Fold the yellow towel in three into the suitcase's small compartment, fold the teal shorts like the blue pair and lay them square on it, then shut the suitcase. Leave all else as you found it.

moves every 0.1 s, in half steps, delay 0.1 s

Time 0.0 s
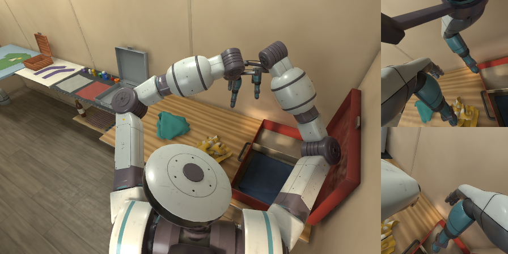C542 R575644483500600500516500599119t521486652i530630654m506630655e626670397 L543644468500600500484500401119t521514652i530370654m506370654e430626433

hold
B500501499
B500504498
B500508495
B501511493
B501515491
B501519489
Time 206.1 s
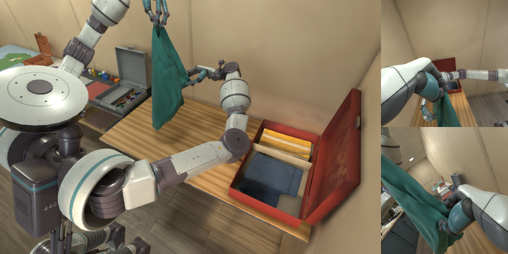C542 R487648511415540466460492591013t523547648i530576651m506585652e533658398 L457569505500589454408518535000t511441648i528438652m504427656e358599506

Rt501512497i500491498m500492499
Ri500493499m500494500
Ri500492499m500496500
Rt500507498i499491498m500496500
Rt500507499m500496500
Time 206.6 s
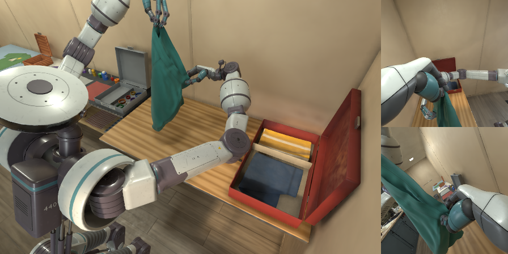C542 R487648511415540466460492591001t523553648i530572652m506575652e533658398 L457569505500589454408518535000t511441648i528438652m504427656e358599506

Rt501510497i499489497m500496500
Rt501513495i500486495m500495499
Rt502517493i500482494m500494498
Rt502521491i500480493m500493498
Rt502522490i500479492
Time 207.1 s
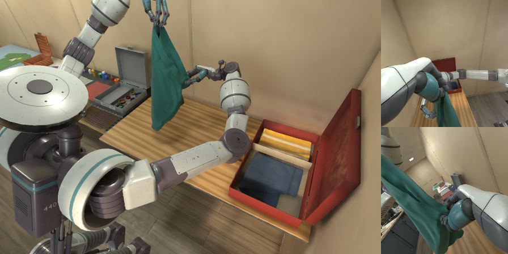C542 R487648511415540466460492591000t523553649i530572654m506570651e533658398 L457569505500589454408518535000t511441648i528438652m504426656e358599506

Rt503524489i499479491m500494498
Ri499478491m500494498
Rt503524489m501494498
Ri499477491m501494498
Rt502525488i497477490m501494497
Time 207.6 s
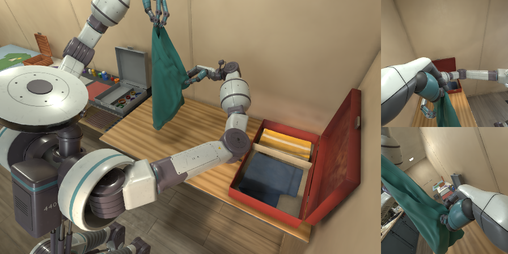C542 R487648511415540466460492591000t523554650i530571654m506568652e533658398 L457569505500589454408518535000t511441648i528438652m504426656e358599506

Rt502526488i498476490
hold
Rm500494498
Rt502526488m500493498
hold
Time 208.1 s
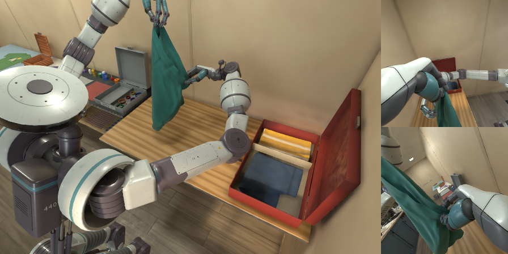C542 R487648511415540466460492591000t524555650i537569654m506567652e533658398 L457569505500589454408518535000t511441648i528438652m504426656e358599506

Rt502526487m500493497
Rt502527487
Ri492478490
hold
Rm501492497
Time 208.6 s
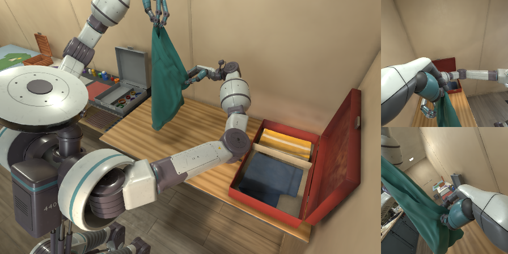C542 R487648511415540466460492591000t523555650i537569654m506567652e533658398 L457569505500589454408518535000t511441648i528438652m504426656e358599506

Ri492478490
hold
hold
Ri489481491
Rt503527487i489482492
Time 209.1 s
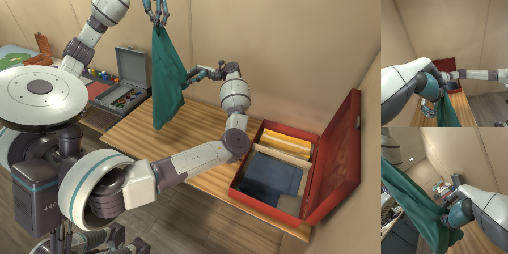C542 R487647511415540466460492591000t521556650i535567654m506567653e533658398 L457569505500589454408518535000t511441648i528438652m504426656e358599506

Ri494478490
Rt508527487i501475489m501489495
Ri502474488
hold
Rm501486493
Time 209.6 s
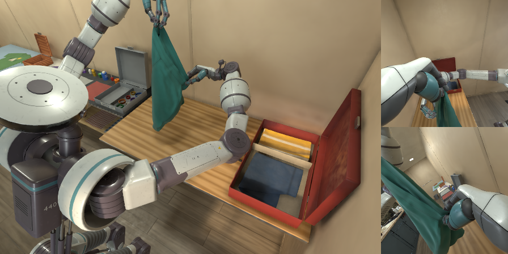C542 R487647511415540466460492591000t517555650i530570655m506571655e533658398 L457570505500589454408518535000t511441648i528438652m504426656e358599507

hold
hold
hold
hold
hold
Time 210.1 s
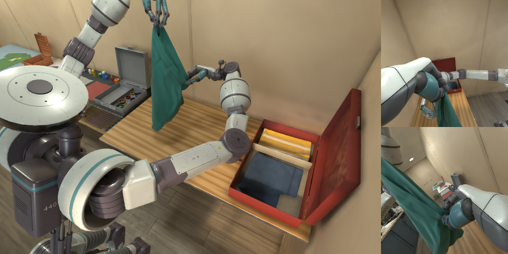C542 R487647511415540466460492591000t517555650i530569655m505571655e533658398 L457570505500589454408518535000t511441648i528438652m504426656e358599506

hold
hold
hold
hold
hold
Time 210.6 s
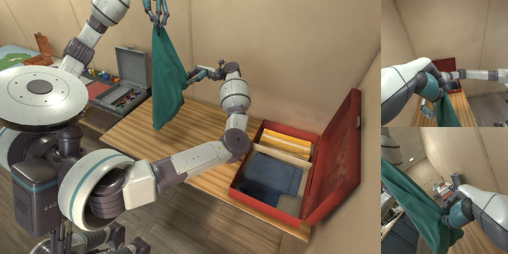C542 R487647511415540466460492591000t517555650i530569655m505571655e533658398 L457570505500589454408518535000t511441648i528438652m504426656e358599506

hold
hold
hold
hold
hold
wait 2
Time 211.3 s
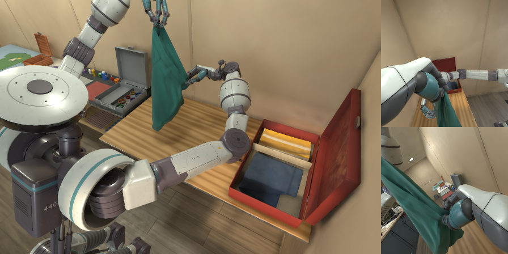C542 R487647511415540466460492591000t517555650i530569655m505571655e533658398 L457570505500589454408518535000t511441648i528438652m504426656e358599506

hold
hold
R507498499503504497500 L497500505503496500500
R514496498505506493500 L497502511504492499500
R517494495505508493500 L496504514503488497500
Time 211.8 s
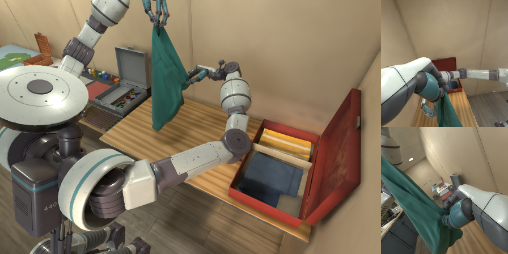C542 R489647512415543469462491592000t517555650i530569655m505571655e534657396 L457570507501590456407517533000t511441648i528438652m504426656e356599507

R516492497505508493500 L495504515503488497500
R519492497505510490500 L495506518503488497500
R521490497506510489500 L496508520503486497500
R523490496505510490500 L496510520506484498500
R521490497505510490500 L496508520506484498500
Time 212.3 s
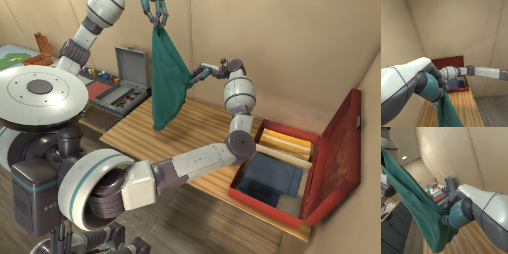C542 R495645511417552480470489595000t517555650i530569655m505571655e537654391 L456573512509591460404518520000t511441648i528438652m504426656e350601508

R523488496505512488500 L495508521506484498500
R523486496506514486500 L496512522506482498500
R524486497506514486500 L496512522506482498500e462502502
R524486497505514488500 L496512522506482498500
R524484497504514486500e512476468 L497512524506480498500
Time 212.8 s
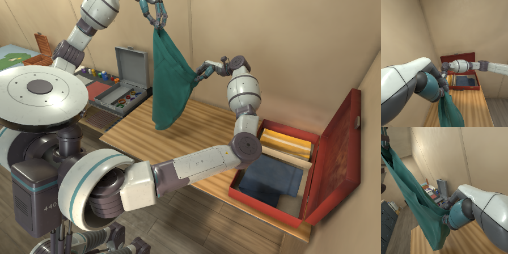C542 R501642511421561492480487597000t517555650i530569655m505570655e541650384 L455576518516593466402519506000t511441648i528438652m504427656e341602509

R526484496505514485500e513472470 L499516525506480498500
R524482497505514485500 L497516524506480498500
R524484497505516485500 L500516524506480500500
R524482497504516483500 L500514524507478499500
R526480496504516483500 L500518524507478499500
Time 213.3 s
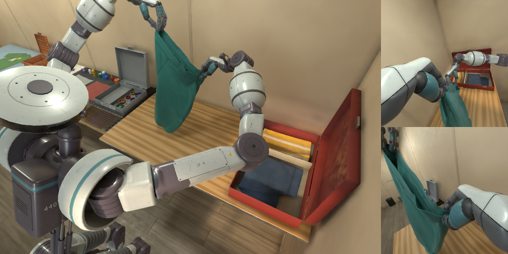C542 R509638511432573506493485599000t517555650i530569655m505570655e544643376 L455581526523594475403520486000t511441648i528438652m504427656e333604510

R523480498504518483500 L499518525507478499500
R523482498504518483500 L500520527507478499500
R523480498502516482500 L503518524507478499500e473498497
R523480498502516482500 L504520526508478500500e473490494
R523480498501518483500 L503520524508478500500e482496498
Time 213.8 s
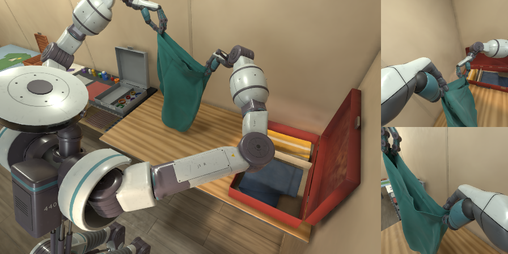C542 R515634512445582517505483598000t517555650i530569655m505570655e545636370 L456587533527595485407522470000t511441648i528438652m504426656e326604509

R523480498501518483500 L503520524507476502500e485498498
R521480500500518482500 L504518526507476502500e486494496
R521478500500518482500 L504520526507478502500e489494497
R520480501500516482500 L504520526507478502500e488494495
R520480501498516483500 L503518524508478500500
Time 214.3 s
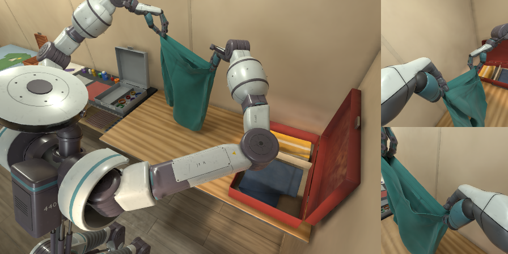C542 R522628512463589525518480596000t517555650i530569655m505570654e546628367 L457593540527596496415522453000t511441648i528438652m504426656e324603508

R520480501498518483500 L503518524507478502500
R521480500498518483500 L504520526507476502500m502517492
R521482500498516483500e496468496 L506518524508476503500
R521482500497516484500 L504518523508478503500
R521482500497518484500 L503516524507478505500
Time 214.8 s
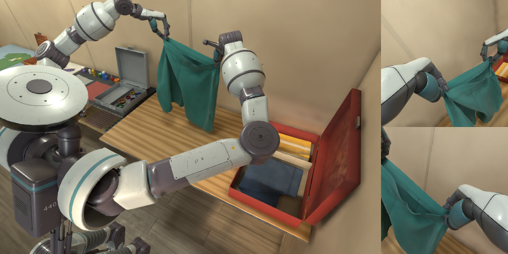C542 R527622514482594529531478592000t517555650i530569655m505570654e544619367 L460600547525597507426524437000t511441648i528438652m505426656e323601508

R520486501497516484500 L501520526507478505500
R520482501497516484500 L503516527507478505500
R521484500495516486500 L501516526507478505500
R520484498494516487500 L500516524507480505500
R520484498495514488500 L502516523505480503500
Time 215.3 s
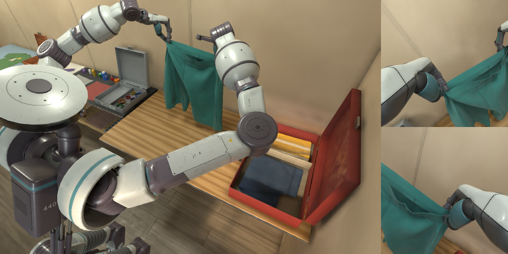C542 R530617515498596527541476588000t518555650i530569655m505570654e542613370 L463606552521597515436525427000t511441648i528438652m506426656e327600508

R518486500496514487500 L500516524505480503500
R520486498495514488500 L497518524505480506500
R520488498495512488500e491478508 L497516524505482506500
R520488498496512490500e491476505 L499514523505482506500e514490495
R520488495495512491500 L496514522504482504500e512488495
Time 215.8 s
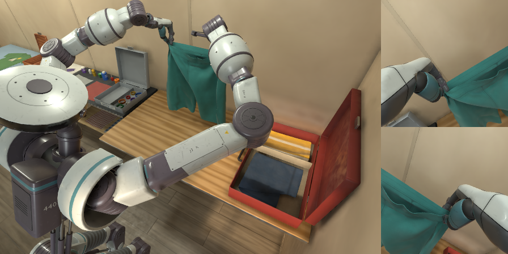C542 R532614517509597524547474585000t518555650i530569655m505570654e539607374 L465611556517597519445526421000t511441648i528438652m506426656e332599508

R519486494496510493500 L493508519504484504500
R517492493 L489506518
R517498493499504499500
R516500491499504499500
hold
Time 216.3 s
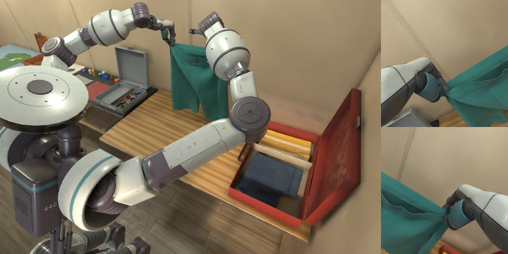C542 R533612517513597523550474583000t518555650i530569655m505570654e538605375 L466612557515597521448526419000t511441648i528438652m506426656e334598508

hold
hold
hold
hold
hold
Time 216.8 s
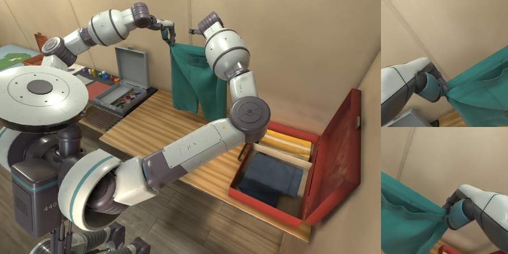C542 R533612517513597523550474583000t518555650i530569655m505570654e538605375 L466612557515596521448526419000t511441648i528438652m506426656e334598508

hold
hold
hold
hold
hold
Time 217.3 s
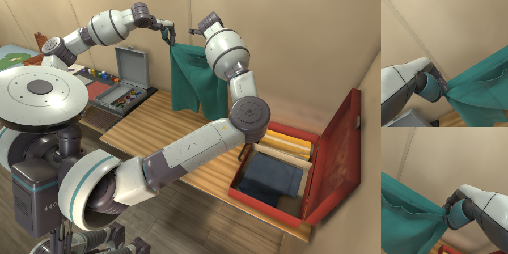C542 R533612517513597523550474583000t518555650i530569655m505570654e538605376 L466612557515596521448526419000t511441648i528438652m506426656e334598508

hold
hold
hold
hold
hold
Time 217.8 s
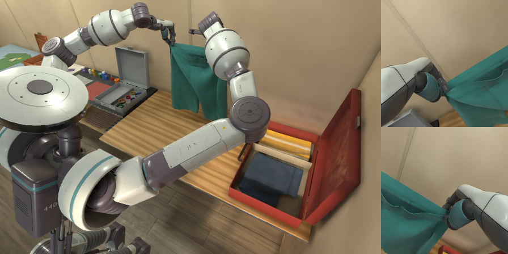C542 R533612517513597523550474583000t518555650i530569655m505570654e538605376 L466612557515596521448526419000t511441648i528438652m506426656e334598508

hold
hold
hold
hold
hold
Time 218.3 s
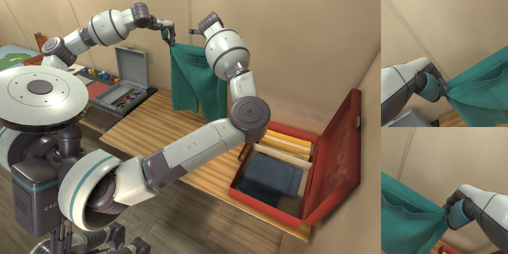C542 R533612517513597523550474583000t518555650i530569655m505570654e538605376 L466612557515596521448526419000t511441648i528438652m506426656e334598508

hold
hold
hold
hold
hold
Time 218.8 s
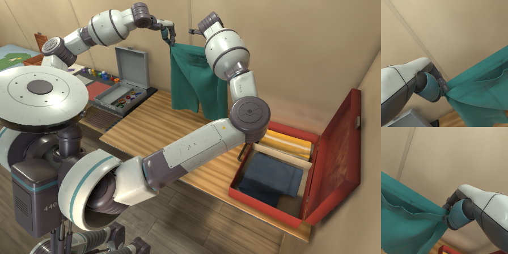C542 R533612517513597523550474583000t518555650i530569655m505570654e538605376 L466612557515596521448526419000t511441648i528438652m506426656e334598508

hold
hold
hold
hold
hold
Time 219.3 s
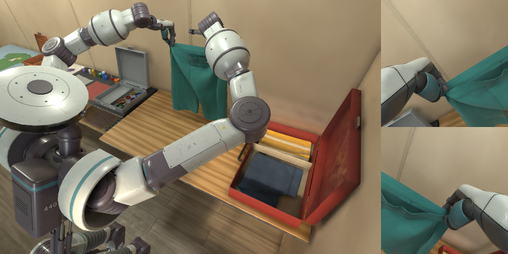C542 R533612517513597523550474583000t518555650i530569655m505570654e538605376 L466612557515596521448526419000t511441648i528438652m506426656e334598508

hold
hold
hold
hold
hold
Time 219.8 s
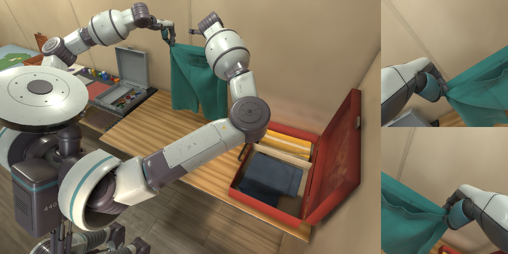C542 R533612517513597523550474583000t518555650i530569655m505570654e538605376 L466612557515596521448526419000t511441648i528438652m506426656e334598508

hold
hold
hold
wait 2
R513500494 L490502509
R507500496 L494502505
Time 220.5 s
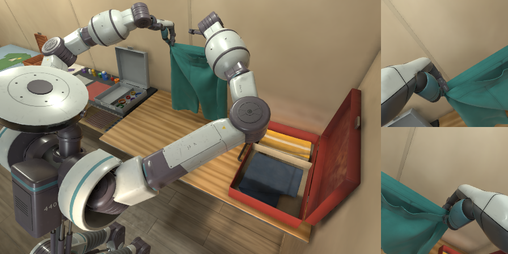C542 R533612517513597523550474583000t518555650i530569655m505570654e538605376 L467612557515596521448526418000t511441648i528438652m506426656e335598508

R504500499 L497500505
R501500501 L500500503
R501500499
hold
hold
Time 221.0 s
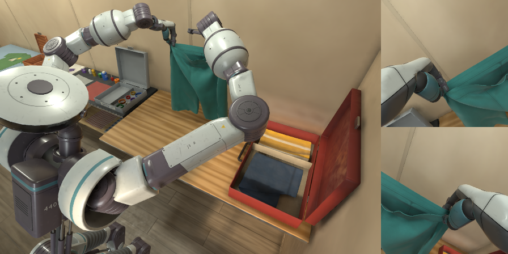C542 R532612518513597522550474583000t518555650i530569655m505570654e538605377 L467612556514597522449526418000t511441648i528438652m505426656e336598508

L494498502
hold
hold
hold
hold
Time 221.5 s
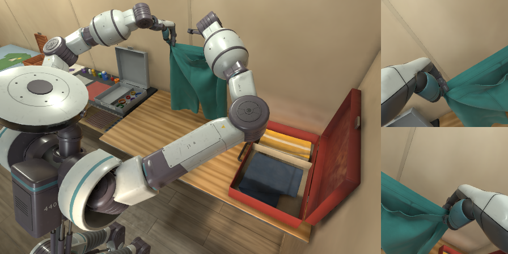C542 R532612518513597522550474582000t518555650i530569655m505570654e538605377 L467612556514597522449526418000t511441648i528438652m505426656e336598508

hold
hold
hold
hold
hold
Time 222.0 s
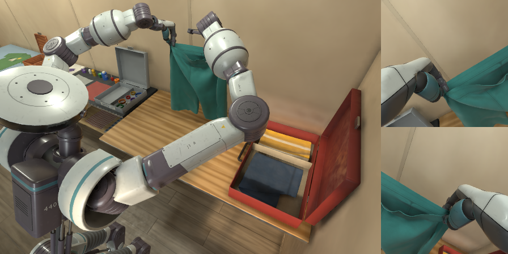C542 R532612518513597522550474582000t518555650i530569655m505570654e538605377 L467612556514597522449526418000t511441648i528438652m505426656e336598508

hold
hold
hold
hold
hold
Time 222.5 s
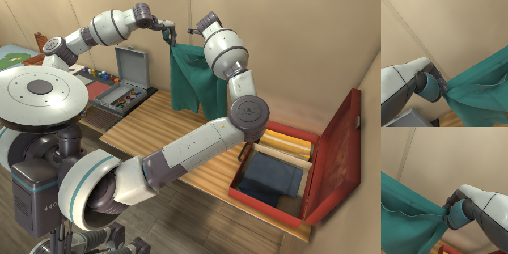C542 R532612518513597522550474582000t518555650i530569655m505570654e538605377 L467612556514597522449526418000t511441648i528438652m505426656e336598508

hold
hold
hold
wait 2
R509500495t507525489i499477490m501489495
R510500494t506519492i499481492m501491496
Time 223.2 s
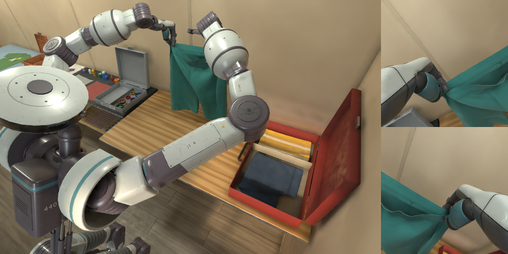C542 R532612518513597522550474583000t518555650i531569655m505570654e538605376 L467612556514597522449526418000t511441648i528438652m505426656e336598508

R512500492t504513495i496486494m501493497
R512500492t501507498i493490497m501497499
R513500491t502504499i497491497m501498499
R513500491t502503499i498491497m500498499
R513500491t501504499i499492497
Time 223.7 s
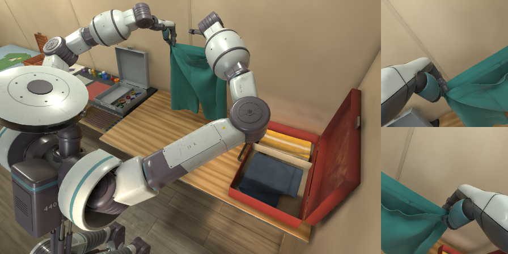C542 R534612517513597522550474582000t522552652i531570656m506569654e538605375 L468612556514597522449526418000t511441648i528438652m505426656e336598508

R513500491t500504499
R512500492t500504499i499494498m500499500
R510500494t499504499
R510500494t499504499
R509500495i500495499
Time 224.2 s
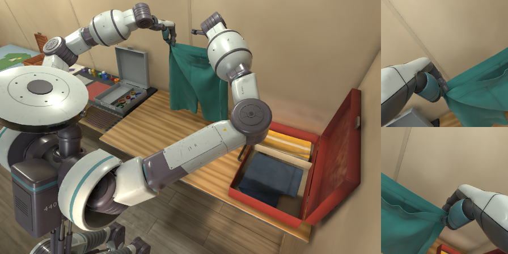C542 R536612515513597522550474582000t522549653i530569655m506568654e539606374 L467612557514597522450526418000t510441648i528438652m505426656e336598508

R509500495
R509500492
R509500492
R507500493
R506500495
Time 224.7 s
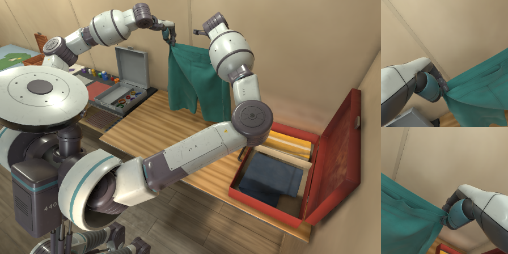C542 R538612514513597522550474582000t522548653i530568655m506568654e540606373 L467612557514597522450526418000t510441648i528438652m505426656e336598508

hold
hold
hold
hold
hold
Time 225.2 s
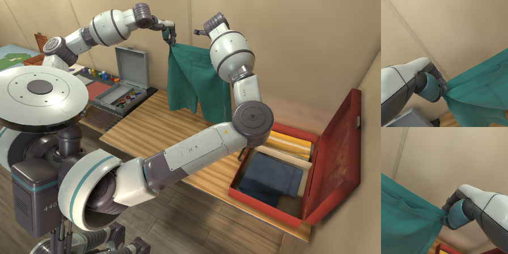C542 R539612514513597522550474582000t522548653i530568655m506568654e540606372 L467612557514597522450526418000t510441648i528438652m505426656e336598508

hold
hold
hold
hold
hold
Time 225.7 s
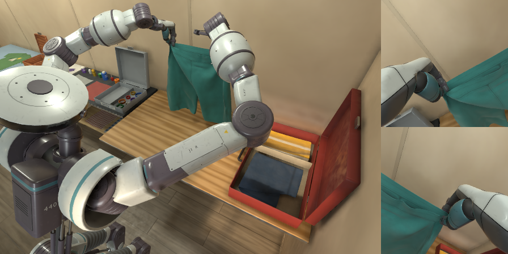C542 R539612514513597522550474582000t522548653i530568655m506568654e540606372 L467612557514597522450526418000t510441648i528438652m505426656e336598508

hold
hold
hold
hold
hold
hold
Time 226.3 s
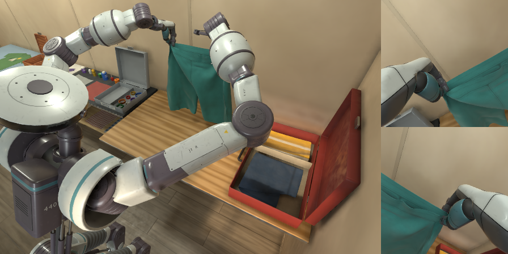C542 R539612514513597522550474582000t522548653i530568655m506568654e540606372 L467612557514597522450526418000t510441648i528438652m505426656e336598508

hold
hold
hold
hold
hold
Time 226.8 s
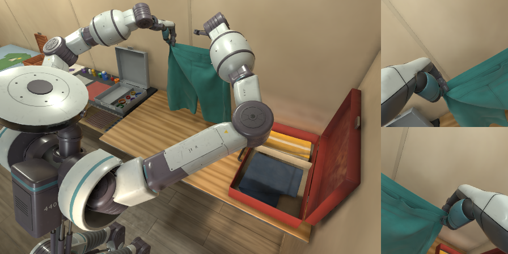C542 R539612514513597522550474582000t522548653i530568655m506568654e540606372 L467612557514597522450526418000t510441648i528438652m505426656e336598508

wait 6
R503500500 L498498504
R506504510503500497500t500512496i499490496m500497499 L501502513504498499500
R509508522507500496500t502524491i499483493m501493497e500502503 L506506522509498495500
R511510528509500495500t504536483i498475488m501490494 L508508527509500495500
R511508528510500494500t504536483i498474488m501490495 L508508530509500495500
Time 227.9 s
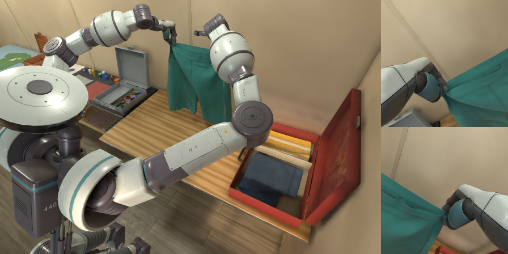C542 R540613517515595526550470581000t523550653i531568655m506566653e539607373 L468613560516595526451531419000t510441648i528439652m505426656e336599508

R510512526510500494500 L508510530510498494500
R511510525510500494500 L510510529510498494500
R510508526510498494500 L508508527512500495500
R510510526510498494500 L508508527512500495500e500508503
R511510528510500494500 L507510529510498494500e500508503
